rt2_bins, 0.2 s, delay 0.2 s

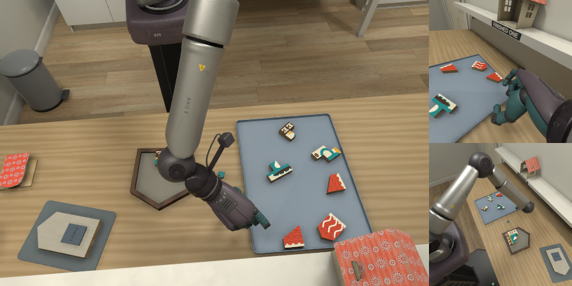R 617 124 78, -15 45 -88, 89 45 7, 32, tips 16 14 108, 16 79 108, 6 44 74, -10 40 66, -21 39 59. Base. Camera 856 9 750, -55 7 -83, 19 98 -4

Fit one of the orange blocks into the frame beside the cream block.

0 141 143 126 106 104 180 172 128 128 128 128 128 128 128 128 128 128 128 128 128 128 128 128 128 128
